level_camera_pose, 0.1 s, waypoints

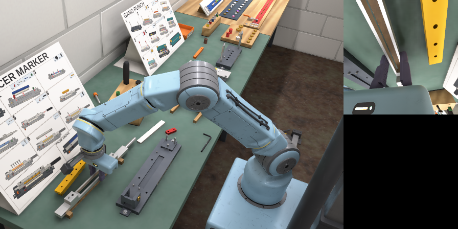R -169 828 730, -1 100 0, -87 0 49, 23. Base. Camera 1717, 5 62 78, 100 -9 0
R458707433499600500413500549023 B500500500

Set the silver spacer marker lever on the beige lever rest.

R458707433500600500413500548034
